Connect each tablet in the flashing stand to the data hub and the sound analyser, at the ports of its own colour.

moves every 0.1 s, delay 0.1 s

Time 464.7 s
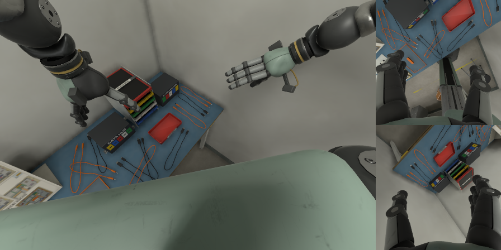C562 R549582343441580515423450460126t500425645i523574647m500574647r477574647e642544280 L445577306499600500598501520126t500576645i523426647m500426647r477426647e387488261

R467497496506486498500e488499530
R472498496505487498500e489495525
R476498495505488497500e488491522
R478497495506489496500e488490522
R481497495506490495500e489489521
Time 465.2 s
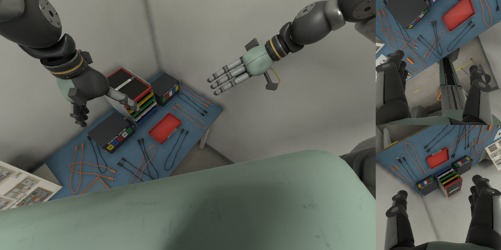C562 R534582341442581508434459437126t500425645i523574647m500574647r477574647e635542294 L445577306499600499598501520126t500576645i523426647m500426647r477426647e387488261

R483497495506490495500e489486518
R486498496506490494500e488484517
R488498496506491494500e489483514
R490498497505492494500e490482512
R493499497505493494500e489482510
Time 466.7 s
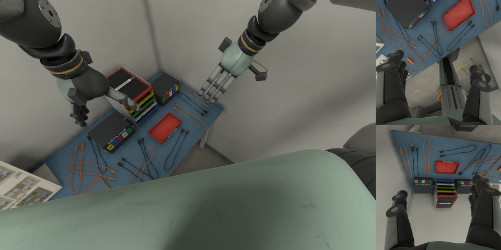C562 R525581341466593514455497411126t500425645i523574647m500574647r477574647e620517307 L445577306499600500598501520126t500576645i523426647m500426647r477426647e387488261

R501498499502499498500
R501499500e497495500
hold
R500499499
R500499498500499500500
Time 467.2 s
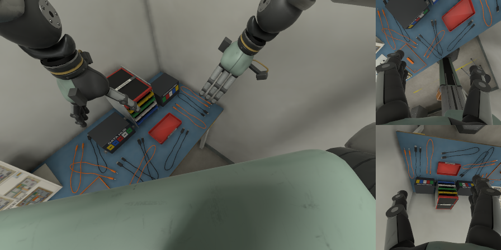C562 R526581341468593515456500410126t500425645i523574647m500574647r477574647e619514307 L445578306499600500598501520126t500576645i523426647m500426647r477426647e387488261

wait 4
R499499498
hold
R500499498
R500499498
hold
hold
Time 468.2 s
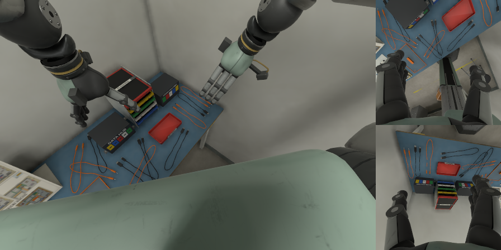C562 R526581341468593515457500410126t500425645i523574647m500574647r477574647e619514307 L445578306499600500598501520126t500576645i523426647m500426647r477426647e387488261

Ri500503499r500503499
Ri500511495r500511495
Ri500517491r500517491
Ri500519489r500519489
Ri500517489r500517489
Ri500512491r500512491
Ri500509493r500509493
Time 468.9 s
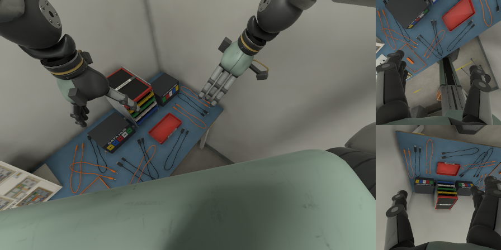C562 R526581341468593515457500410126t500424645i523594636m500574647r477594636e619514307 L445578306499600500598501520126t500576645i523426647m500426647r477426647e387488261

hold
hold
Li500498499r500498499
Li500490495r500490495
Li500486493r500486493
Li500480489r500480489
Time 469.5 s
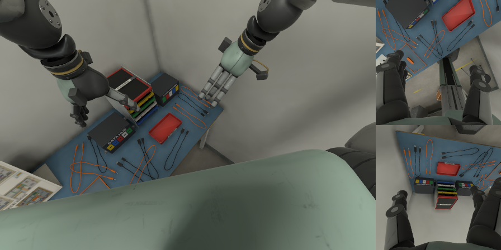C562 R526581341468593515457500410126t500424645i523603629m500574647r477603629e619514307 L445578306499600500598501520126t500576645i523424646m500426647r477424645e387488261

Li500484491r500484491
Li500487491r500487491
Li500491492r500491492
hold
hold
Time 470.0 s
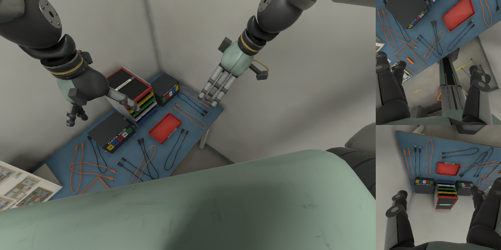C562 R526581341468593515457500410126t500424645i523603629m500574647r477603629e619514307 L445578306499600500598501520126t500576645i523401632m500426647r477401632e387488261

R500501499501497498500t500504500m500496500 L499500499501497500500t500496500m500504500
R500505501503491497500t500507500m500493500 L498500500502491499500t500493500m500507500
R499510503505483495500t500510500m500490500 L496500501503484497500t500490500m500510500
R499515505507475492500t500511500m500490500 L495501502503478496500t500489500m500510500
R498519506508469490500t500509500m500490500 L493501503504472495500t500490500m500511500
